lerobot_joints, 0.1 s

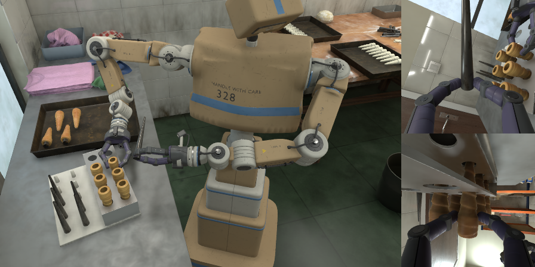R joints 26 96 -92 129 47 -6 -29, 372 -401 112, 91 28 -30, -29 96 2, 27, tips 0 -22 146, 0 22 146. L joints 68 -7 -78 70 -10 2 87, 435 -264 240, 19 -98 -6, -41 -2 -91, 14, tips 0 14 145, 0 -16 146. Torso joints 494. Base. Camera 1025 70 863, -75 -19 -63, -24 97 0
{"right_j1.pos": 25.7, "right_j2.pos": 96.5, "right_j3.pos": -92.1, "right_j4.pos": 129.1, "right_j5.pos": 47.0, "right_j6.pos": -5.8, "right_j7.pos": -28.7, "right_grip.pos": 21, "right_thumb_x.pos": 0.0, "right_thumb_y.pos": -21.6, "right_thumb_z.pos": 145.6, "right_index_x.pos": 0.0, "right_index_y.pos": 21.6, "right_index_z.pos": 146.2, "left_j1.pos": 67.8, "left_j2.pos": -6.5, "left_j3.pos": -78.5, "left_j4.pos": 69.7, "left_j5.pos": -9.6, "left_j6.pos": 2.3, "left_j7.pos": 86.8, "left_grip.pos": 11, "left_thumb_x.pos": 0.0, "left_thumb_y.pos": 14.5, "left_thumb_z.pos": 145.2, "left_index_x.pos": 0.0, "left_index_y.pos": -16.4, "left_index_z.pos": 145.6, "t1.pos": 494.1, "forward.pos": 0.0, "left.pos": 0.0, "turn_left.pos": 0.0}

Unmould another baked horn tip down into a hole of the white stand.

{"right_j1.pos": 25.7, "right_j2.pos": 96.6, "right_j3.pos": -92.1, "right_j4.pos": 129.2, "right_j5.pos": 46.9, "right_j6.pos": -5.9, "right_j7.pos": -28.6, "right_grip.pos": 26, "right_thumb_x.pos": 0.0, "right_thumb_y.pos": -25.6, "right_thumb_z.pos": 145.5, "right_index_x.pos": 0.0, "right_index_y.pos": 25.6, "right_index_z.pos": 146.1, "left_j1.pos": 65.5, "left_j2.pos": -6.4, "left_j3.pos": -75.5, "left_j4.pos": 70.1, "left_j5.pos": -12.6, "left_j6.pos": 2.3, "left_j7.pos": 92.9, "left_grip.pos": 0, "left_thumb_x.pos": 0.0, "left_thumb_y.pos": 1.5, "left_thumb_z.pos": 139.1, "left_index_x.pos": 0.0, "left_index_y.pos": 4.3, "left_index_z.pos": 136.5, "t1.pos": 494.2, "forward.pos": 0.1, "left.pos": 0.1, "turn_left.pos": 0.0}
